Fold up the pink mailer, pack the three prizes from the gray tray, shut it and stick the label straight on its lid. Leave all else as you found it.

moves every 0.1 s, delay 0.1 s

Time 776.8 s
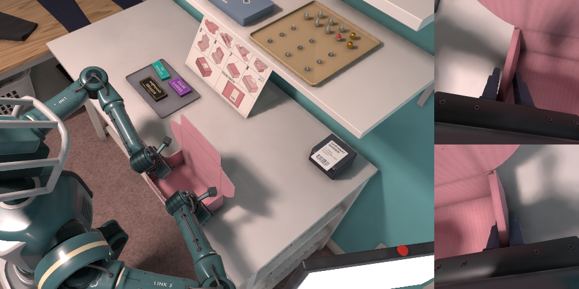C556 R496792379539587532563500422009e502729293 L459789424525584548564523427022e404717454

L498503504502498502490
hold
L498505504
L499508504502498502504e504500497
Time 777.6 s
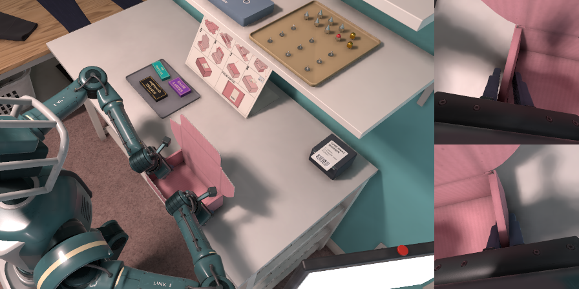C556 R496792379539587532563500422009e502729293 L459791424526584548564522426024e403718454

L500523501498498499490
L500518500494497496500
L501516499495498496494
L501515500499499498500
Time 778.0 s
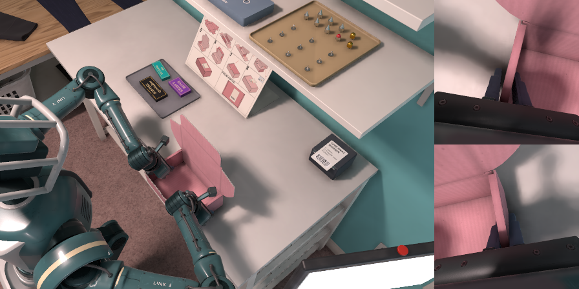C556 R496792379539587532563500422009e502729293 L459793423530587540566511426018e399720458

hold
L500513501
hold
hold
hold
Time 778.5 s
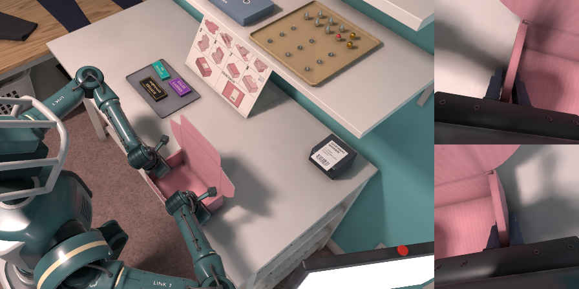C556 R496792379539587532563500422009e502729293 L459793423530587539566511425018e399720458

R501501501500500500500 L501501500500500500500
hold
hold
R500501500
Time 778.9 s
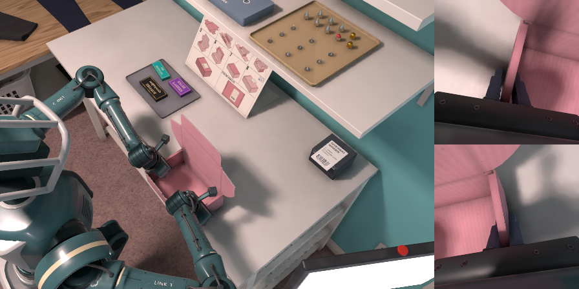C556 R496792379539587532563500422009e502729293 L459793423530588538566510425017e399720458

hold
L500502500501500500494
R500502499 L501503499498499497500
R499504498500499500500 L502503498495499492500
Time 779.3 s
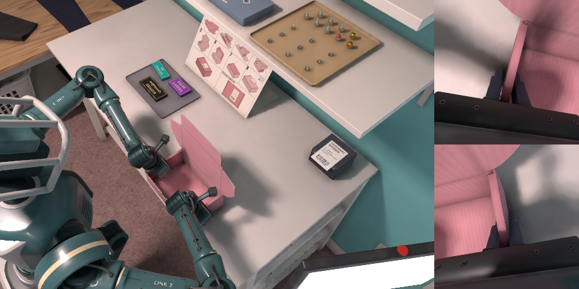C556 R496792379539587532563500422009e502729293 L459793423532587537566507425015e398720459

L501503498496499493500
R499505498499498500500 L500504499499499497500
hold
hold
hold
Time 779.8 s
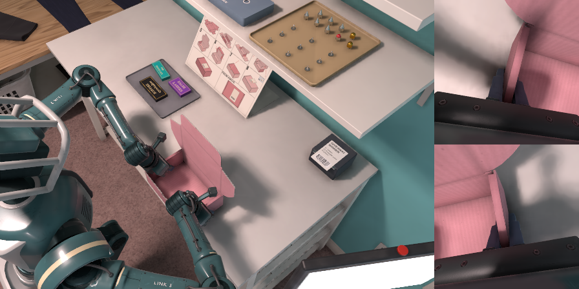C556 R496792379539587532563500422009e502729293 L460792423537587533567500426012e395721460

R500500500500500500500 L500500500500500500500
hold
hold
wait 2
L501500500501500500494
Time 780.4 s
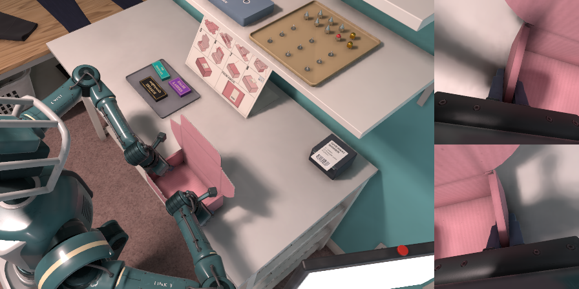C556 R496792379539587532563500422009e502729293 L460792423537587533567500426012e395721460

hold
hold
hold
R500500501 L500501502
R500500506 L501500507
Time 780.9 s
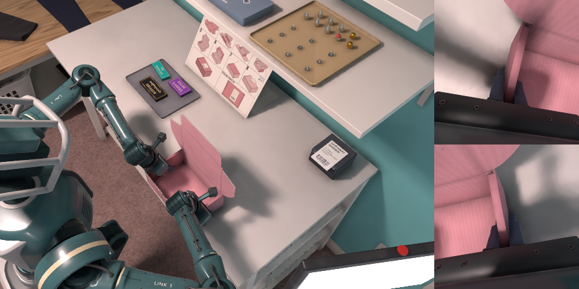C556 R496792379539587532563500422009e502729293 L460792422538587532566500425010e394721461

R501499513 L502498514
R502499524 L503498526
R504499535 L504499536
R504500540 L504500541
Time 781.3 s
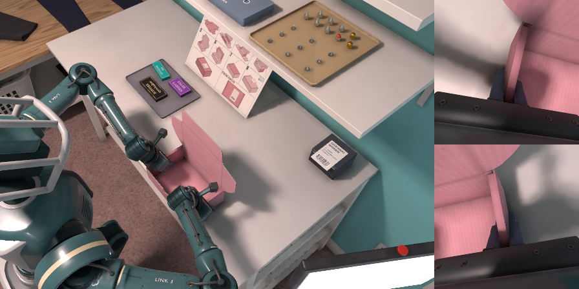C556 R497791387538587532563501422009e503730303 L461792430538587532565500424010e388720464

R504500539 L504501541e483496508
R504500538 L504500540e485496507
R504500538 L504500540e487498505
R504500538499500499500 L504500540e489499504
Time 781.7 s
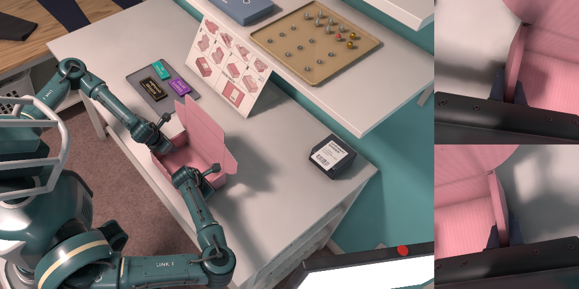C556 R499791405538587532563501422009e501731319 L463792448538587532565500424009e380719467

R505500538 L504500540e491499503
R505500538 L504500539e493497502
R505500537500500499500e488500534 L504500539
R504501535e487498531 L503501537
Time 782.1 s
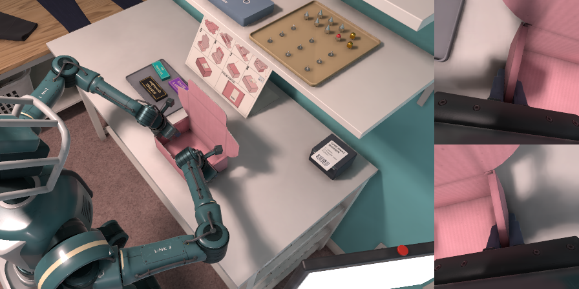C556 R500791422538587532563500422009e497732334 L464792465538587532565499424009e376718469

R504503531500500499521 L503503533501497500520
R503503519 L502504521
R501503507 L501503508501498501500
R501503501 L500503500
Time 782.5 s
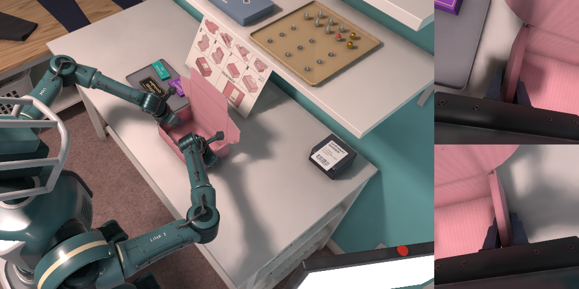C556 R501791433538587532563500422027e493732342 L465792477538586533566500425026e375718469

R501502500500500499509 L500501498500500500510
R496488496 L495486494
R490469492500501500509 L489465489500500500511
R487456488 L485451487
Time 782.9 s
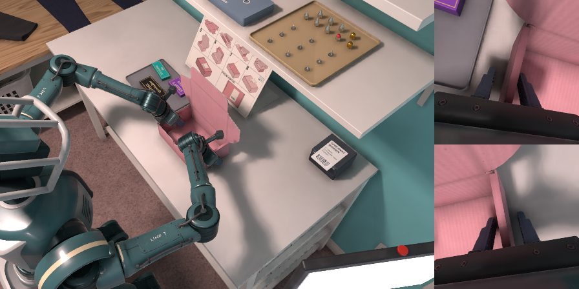C556 R500788432538587531563500423043e494729340 L464788475537587533567500425044e372715470

R488455486500500500508e508477488 L482452485500500500511
R490462478499500501500e509478484 L478459479499501502500
R491468468498500502506e511481477 L473464472498501504511
R493474460497500503500 L470468469497501504500
